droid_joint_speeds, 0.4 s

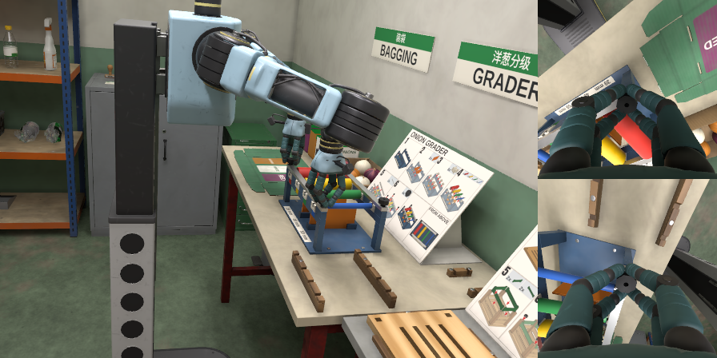R joints 74 39 -97 118 70 -81 -115, 365 -93 153, 0 0 -100, -96 -28 0, 0, tips 19 -11 130, 19 5 131, -19 6 131, -19 -7 131. L joints 82 65 -107 126 -107 73 122, 361 228 155, 0 0 -100, 52 85 0, 0, tips 19 6 132, 19 -10 131, -19 -9 131, -19 8 132. Torso joints 811. Base. Camera -47 -1169 620, 22 91 -35, 97 -20 10

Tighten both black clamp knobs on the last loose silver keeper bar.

[-0.16, 0.01, 0.17, 0.01, -0.08, -0.11, 1.96, 1.00, 0.000, 0.029, -0.017, 0.000, -0.045, -0.034, 0.000, -0.045, -0.036, 0.000, 0.045, -0.034, 0.16, -0.01, -0.18, 0.01, 0.02, -0.07, -2.03, 1.00, 0.001, -0.045, -0.027, 0.000, 0.066, -0.040, 0.000, 0.059, -0.039, 0.000, -0.068, -0.042, -0.001, 0.000, 0.000, 0.000]
